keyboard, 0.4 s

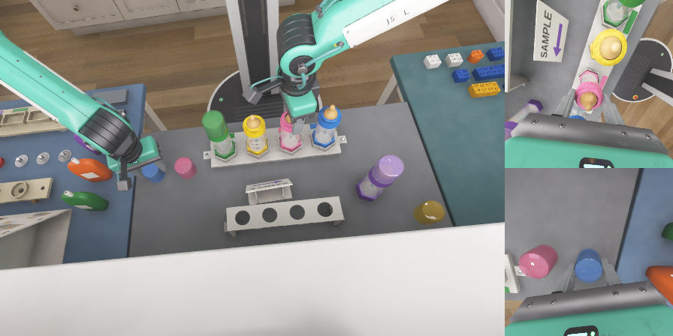R -331 646 275, 0 100 1, -94 0 -35, 46. L 42 536 344, -1 100 0, -25 0 97, 51. Base. Camera 672, -9 92 39, 100 9 0

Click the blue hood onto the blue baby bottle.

R> x6 L> s1 e51 x6
